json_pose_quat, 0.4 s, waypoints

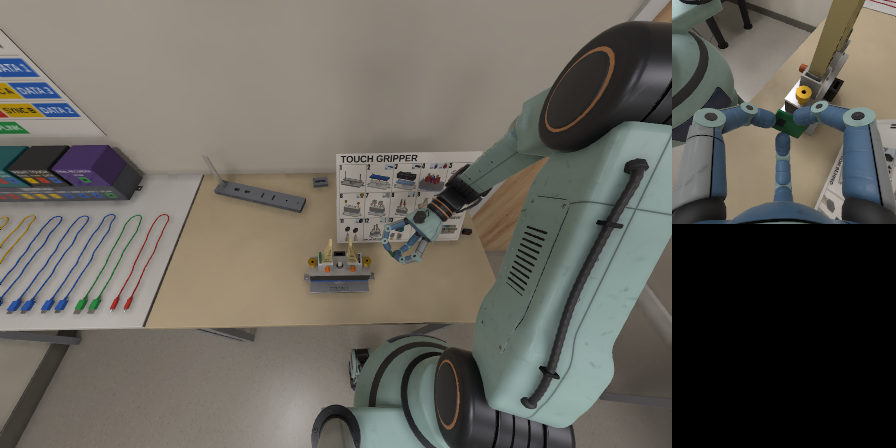R 287 62 153, -48 68 -55, 86 27 -43, 24, tips 0 -19 131, 19 9 133, -18 9 133. Base. Head 0 58. Camera 38 210 705, 53 0 -85, 0 -100 0
{"arm": {"position": [0.287, 0.062, 0.153], "rotation": [0.462, -0.597, -0.648, -0.096], "gripper": 0.024, "thumb": [0.000, -0.019, 0.131], "index": [0.019, 0.009, 0.133], "middle": [-0.018, 0.009, 0.133]}, "base": [0.000, 0.000, 0.000], "head": [-0.002, 1.012]}

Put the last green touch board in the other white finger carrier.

{"arm": {"position": [0.282, 0.095, 0.169], "rotation": [0.597, -0.700, -0.386, -0.074], "gripper": 0.009, "thumb": [0.000, -0.018, 0.130], "index": [0.013, 0.008, 0.130], "middle": [-0.013, 0.008, 0.130]}}
